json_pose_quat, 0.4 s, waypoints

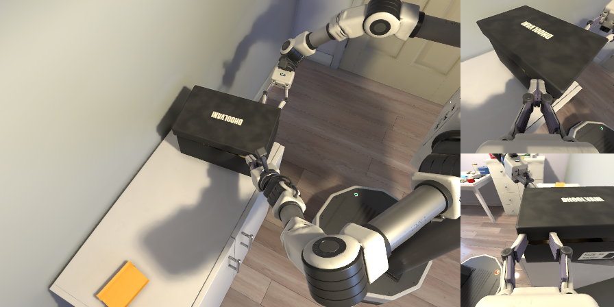R 591 151 955, -27 90 -34, 95 30 2, 48. L 517 369 956, 77 -40 -50, -46 -89 0, 0. Camera 243 804 1860, 32 -39 -86, -77 -63 0
{"right": {"position": [0.591, 0.151, 0.955], "rotation": [0.456, -0.482, -0.663, -0.347], "gripper": 0.048}, "left": {"position": [0.517, 0.369, 0.956], "rotation": [0.118, 0.842, -0.203, 0.486], "gripper": 0.000}}

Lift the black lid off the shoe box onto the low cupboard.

{"right": {"position": [0.588, 0.147, 0.954], "rotation": [0.456, -0.481, -0.663, -0.348], "gripper": 0.045}, "left": {"position": [0.517, 0.354, 0.957], "rotation": [0.121, 0.840, -0.207, 0.486], "gripper": 0.001}}
